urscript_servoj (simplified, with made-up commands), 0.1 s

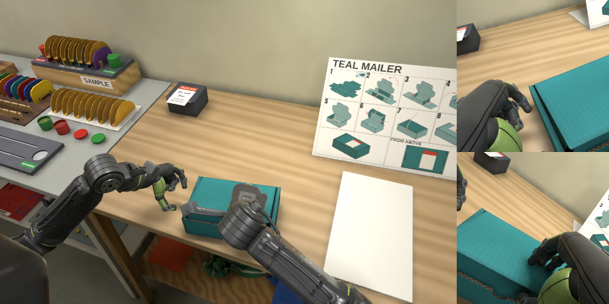R joints 52 27 -61 117 23 -84 64, 489 -21 940, 15 18 -97, 98 13 17, 45, tips 15 23 124, 21 79 125, 4 88 125, -12 85 121, -27 82 109. L joints 30 33 -25 117 38 -84 54, 495 142 934, 1 -42 -91, -99 -10 3, 38, tips 15 -9 117, 15 -82 118, 6 -44 74, -10 -40 66, -21 -39 60. Torso joints 423. Base. Camera 80 -206 1580, 65 31 -69, 37 -93 -7
right: servoj([0.9006, 0.4664, -1.0573, 2.0419, 0.4005, -1.4651, 1.1243])
right: rq_move(135)
right: set_thumb([0.015, 0.023, 0.124])
right: set_index([0.021, 0.079, 0.125])
right: set_middle([0.004, 0.088, 0.125])
right: set_ring([-0.012, 0.085, 0.121])
right: set_little([-0.027, 0.082, 0.109])
left: servoj([0.5246, 0.5755, -0.4366, 2.0482, 0.6586, -1.4624, 0.9465])
left: rq_move(153)
left: set_thumb([0.015, -0.009, 0.117])
left: set_index([0.015, -0.082, 0.118])
left: set_middle([0.006, -0.044, 0.074])
left: set_ring([-0.010, -0.040, 0.066])
left: set_little([-0.021, -0.039, 0.060])
set_torso([0.423])
set_base([0.000, 0.000, 0.0000])

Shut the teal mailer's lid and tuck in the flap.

right: servoj([0.9452, 0.4245, -1.0228, 1.9400, 0.5774, -1.5348, 1.0736])
right: rq_move(153)
right: set_thumb([0.015, 0.027, 0.124])
right: set_index([0.021, 0.074, 0.125])
right: set_middle([0.004, 0.084, 0.125])
right: set_ring([-0.012, 0.084, 0.121])
right: set_little([-0.027, 0.079, 0.109])
left: servoj([0.5281, 0.6019, -0.4079, 2.0596, 0.6970, -1.4756, 0.9356])
left: rq_move(147)
left: set_index([0.015, -0.084, 0.118])
left: set_middle([0.006, -0.044, 0.075])
left: set_ring([-0.010, -0.040, 0.067])
set_base([0.000, 0.000, -0.0003])
